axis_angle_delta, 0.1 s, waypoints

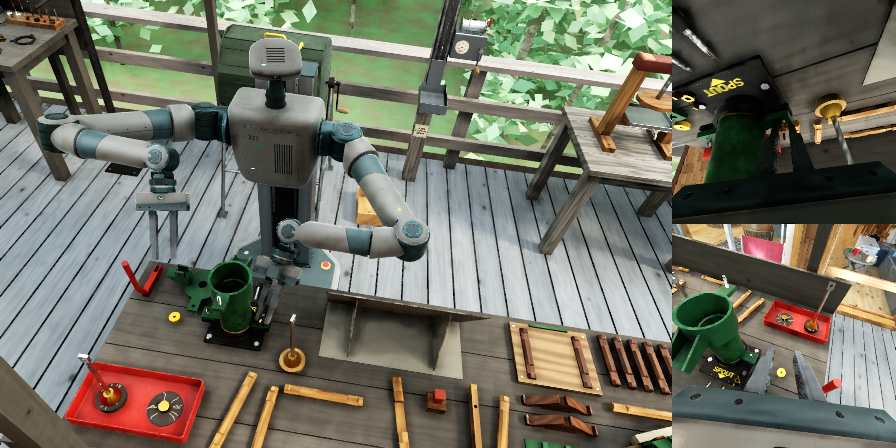R 598 -179 253, 69 17 -70, 23 -97 0, 34. L 640 95 91, 70 -16 -69, 21 98 -1, 18. Base. Camera 1307 311 1206, -69 -4 -72, -14 99 8

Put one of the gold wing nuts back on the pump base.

right position: 0.0 -0.1 0.0; rotation: 0.26 0.83 -0.50 0.9
left position: 0.0 0.0 0.0; rotation: -0.98 0.21 -0.03 0.3; gripper: 2.6
base: 0.0 0.0 0.1
